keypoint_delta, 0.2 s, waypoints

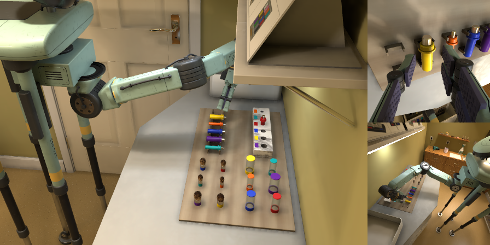R 140 794 1249, -31 87 -37, -12 -43 -90, 37. Base. Camera 868, -2 57 82, 100 3 0

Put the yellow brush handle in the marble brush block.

R499501502500500500500500500 B500500500
